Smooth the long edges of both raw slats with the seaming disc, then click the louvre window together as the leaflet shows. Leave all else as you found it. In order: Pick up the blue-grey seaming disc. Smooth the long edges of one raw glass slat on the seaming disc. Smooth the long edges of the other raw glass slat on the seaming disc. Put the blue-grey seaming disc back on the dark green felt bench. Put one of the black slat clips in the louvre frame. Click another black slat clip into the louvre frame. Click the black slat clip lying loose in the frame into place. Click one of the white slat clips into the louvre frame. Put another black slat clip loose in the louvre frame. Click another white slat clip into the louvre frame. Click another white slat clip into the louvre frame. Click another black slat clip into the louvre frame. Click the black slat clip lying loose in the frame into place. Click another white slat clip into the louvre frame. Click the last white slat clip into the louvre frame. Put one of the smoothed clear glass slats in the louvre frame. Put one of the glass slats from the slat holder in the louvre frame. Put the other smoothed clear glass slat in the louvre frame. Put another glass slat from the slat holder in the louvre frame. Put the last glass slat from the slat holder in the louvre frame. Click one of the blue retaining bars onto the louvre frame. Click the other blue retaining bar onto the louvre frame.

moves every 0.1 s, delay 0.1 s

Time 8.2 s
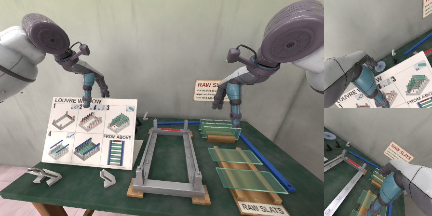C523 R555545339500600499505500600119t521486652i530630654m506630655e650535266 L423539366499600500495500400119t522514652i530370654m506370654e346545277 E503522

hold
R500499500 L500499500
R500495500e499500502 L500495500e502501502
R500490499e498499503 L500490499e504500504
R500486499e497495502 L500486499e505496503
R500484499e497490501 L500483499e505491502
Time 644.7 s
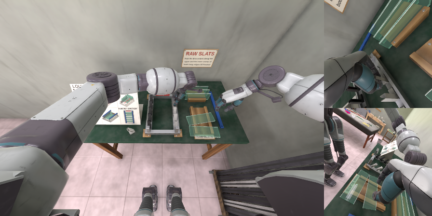C555 R585632339498600499400498502017t521532653i523584655m509554593e666562247 L520666379466587464504463407003t521460653i524429655m509444579e434583332 E500554

R481504498500492500500t500495500i499505500 L506484506t500501500i500500499e505489504
R464506496500485500500t500494500 L510468512t500503500i500498500e508481508
R454507495500481499500t500496500 L501455511t500506500i499492500m500502503e496475508
R454507495500480499500i500502500 L483455503i498490499m500501504e478477505
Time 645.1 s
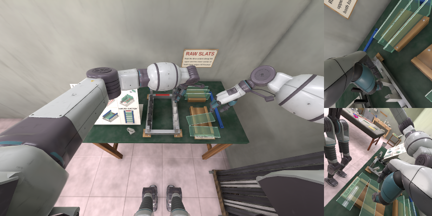C555 R575634338498600499401498488024t521527653i522589655m509554593e663567252 L522657382466587464503463407006t521462653i524427655m509444579e436579334 E500554

R453505496500480500500 L466456499t500503500i499493500m500501509e461478502
R453505495500480500500 L455461497t501500500m500500506e454480499
R454507495500480499500 L449468496499500500500t500499500i500501500e450483495
R455506495500480499500 L449468497m500500503e450482492
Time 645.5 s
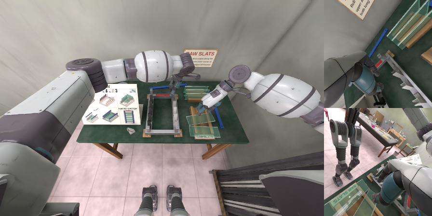C555 R555637335499600499409498458026t521526653i522590655m509554593e652583270 L506639381466587464503463407013t521465653i523419655m509446587e418569334 E500554

R455506496499480499500 L449469497t500499500e451482490
R455507495499480500500 L448472497m500500503e452483488
R455506495500480500500 L447473496m500500503e452484486
R455505495500480500500 L446471497e453483483
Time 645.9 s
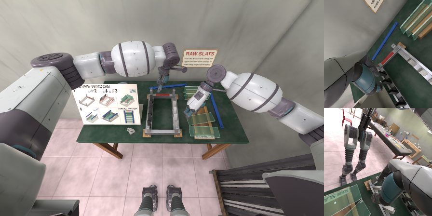C555 R536639333499600498425498434026t521526653i522590655m509554593e638592285 L485627380466587464503463407011t521464653i523420655m509446591e397562329 E500554

R455506495500480499500 L446472497m500500502e455483481
R455507495500480499500 L447473497e456483479
R455507495500480500500 L448472497e458483478
R455506495500480500500 L448472497e459484476
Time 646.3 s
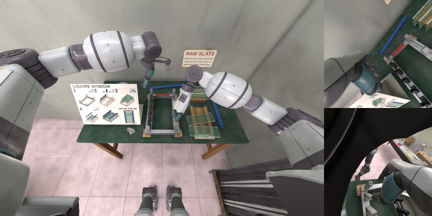C555 R518642331500600498447498415026t521526653i522590655m509554593e621599299 L463615378466587464503463407011t521464653i523420655m509446592e379555320 E500554

R455506495501480500500 L448472497e461484475
R455506494501480500500 L448471497e463484474
R455506494500481500500e452502530 L448470497e465485472
R455506495500481499500e453490533 L452472497e469486473
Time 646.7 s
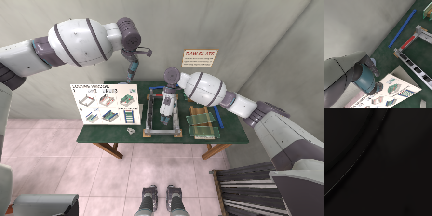C555 R500645328500600498473499404026t521526653i522590655m509554593e602602311 L442604376466587464503463407011t521464653i523420655m509446592e364548309 E500554

R455505496501480500500e453483534 L469482498
R455506495501480500500e452480533 L488494499
R456507495500480500500e450481530
R456505496500480500500e448477528
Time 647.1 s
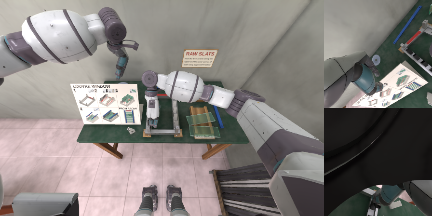C555 R482647326501600499501499400026t521526653i522590655m509554593e582595325 L434599376466587463503462408011t521464653i523420655m509446592e359546305 E500554

R456505495500480501500e446478524
R455505494500481501500e444476522
R455506495501481500500e443482516
R455506495501480500500e440480512
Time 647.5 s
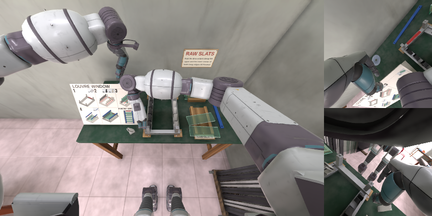C555 R464650324501600499529499404026t521526653i522590655m509554593e558586333 L434599376466587463503462408011t521464653i523420655m509446592e359546305 E500554

R455508495501480501500e440480508
R457510496501481501500
R464520496500483500500e451507493
R473528496500486500500
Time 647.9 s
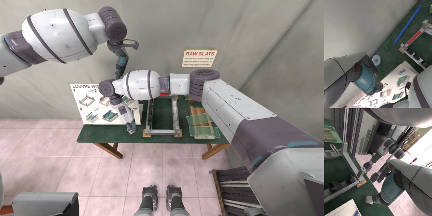C555 R447655322501600499553499415026t521526653i522590655m509554593e535582334 L434599376466587463503462408011t521464653i523420655m509446592e359546305 E500554

R485521497501492501500
R495508499
hold
R501500500500500500500
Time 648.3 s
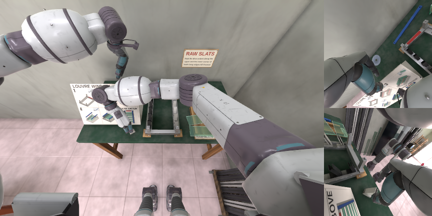C555 R443660322500600500559500419026t521526653i522590655m509554593e529585331 L434599376466587463503462407011t521464653i523420655m509446592e359546305 E500554

R500500500
hold
hold
hold
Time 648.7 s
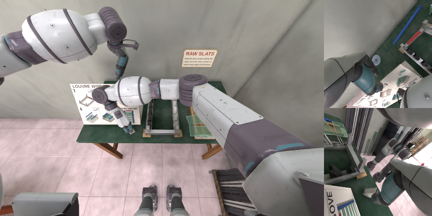C555 R443660322500600500559500420026t521526653i522590655m509554593e529585331 L434599376466587463503462408011t521464653i523420655m509446592e359546305 E500554

hold
hold
L500501501
hold
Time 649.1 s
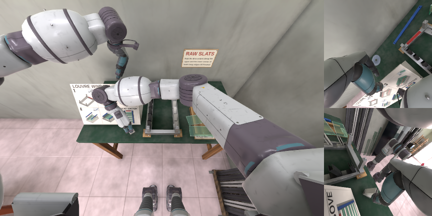C555 R443660322500600500559500420026t521526653i522590655m509554593e529585332 L434599376466587463503462407011t521464653i523420655m509446592e359546305 E500554

hold
hold
R500511501
R501522501500501500500
R501528501
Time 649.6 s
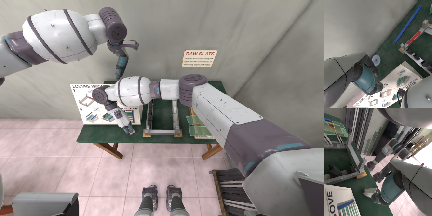C555 R443663322500600500559500419026t521526653i522590655m509554593e528587331 L434599376466587463503462407011t521464653i523420655m509446592e359546305 E500554

R500524502e499516493
R499514500e499513494 L500499500
R500506499
hold
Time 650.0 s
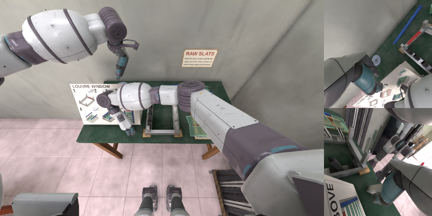C555 R443671322501600499559499419026t521526653i522590655m509554593e528592328 L434599376466587463503462408011t521464653i523420655m509446592e359546305 E500554

hold
Rt500502500i500497500
Rt500506500i500494500
hold
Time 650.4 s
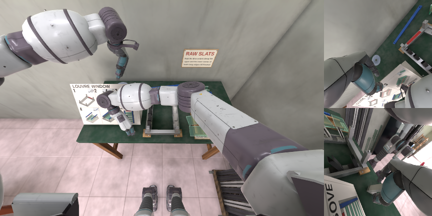C555 R443671322500600500559500419025t521526653i522589655m509554593e528592328 L434599376466587463503462408011t521464653i523420655m509446592e359546305 E500554

Rt500505500i501494500
R500500500t500504500i501494500
Rt500504500i501494500
Rt500504500i500494500
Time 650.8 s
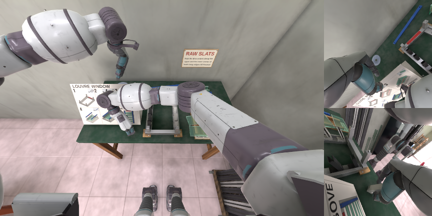C555 R443671322500600500559500419014t521534653i523581655m509554593e528592328 L434599376466587463503462408011t521464653i523420655m509446592e359546305 E500554

Rt500504500i500494500
Rt500504500i501494500
Rt500501500i500498500
Rt501508498i502491497m500500498
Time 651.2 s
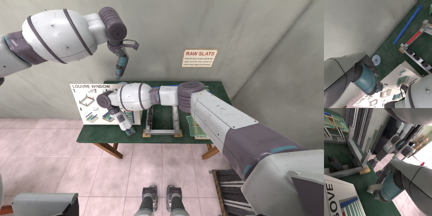C555 R443671322500600500559500419008t521536654i524576656m509554593e528592328 L434599376466587463503462408011t521464653i523420655m509446592e359546305 E500554

Rt502516495i503484494m500499496
Rt502522493i503480492
Rm500500496
Ri503480493m500500496
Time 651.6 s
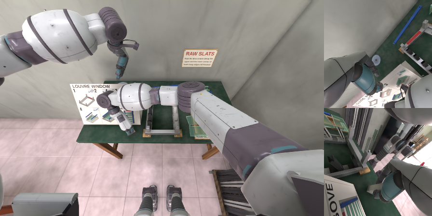C555 R443671322500600500559500419005t521538653i524574655m509553589e528592328 L434599376466587463503462408011t521464653i523420655m509446592e359546305 E500554

Rm500500496
Rm500500496
hold
Rm500500496
